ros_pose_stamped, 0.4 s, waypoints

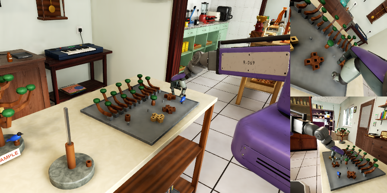R 642 -131 83, 0 -11 -99, 97 24 -2, 13, tips 15 25 122, 16 70 123, 6 37 87, -9 32 78, -18 32 70. Base. Camera -75 624 531, 72 -55 -42, -59 -81 5
pose: {position: {x: 0.6420, y: -0.1314, z: 0.0830}, orientation: {x: 0.616, y: 0.786, z: -0.044, w: 0.036}}
gripper: {position: 0.0135}
thumb: {thumb_x: 0.0149, thumb_y: 0.0250, thumb_z: 0.1219}
index: {index_x: 0.0156, index_y: 0.0702, index_z: 0.1228}
middle: {middle_x: 0.0062, middle_y: 0.0367, middle_z: 0.0869}
ring: {ring_x: -0.0088, ring_y: 0.0316, ring_z: 0.0781}
little: {little_x: -0.0182, little_y: 0.0318, little_z: 0.0701}
base: {forward: 0.0000, left: 0.0000, turn_left: 0.000}

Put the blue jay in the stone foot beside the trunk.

pose: {position: {x: 0.6518, y: -0.1927, z: 0.0744}, orientation: {x: 0.585, y: 0.807, z: -0.045, w: 0.064}}
gripper: {position: 0.0138}
thumb: {thumb_x: 0.0147, thumb_y: 0.0247, thumb_z: 0.1220}
index: {index_x: 0.0153, index_y: 0.0713, index_z: 0.1228}
middle: {middle_x: 0.0062, middle_y: 0.0362, middle_z: 0.0877}
ring: {ring_x: -0.0088, ring_y: 0.0315, ring_z: 0.0774}
little: {little_x: -0.0179, little_y: 0.0321, little_z: 0.0709}
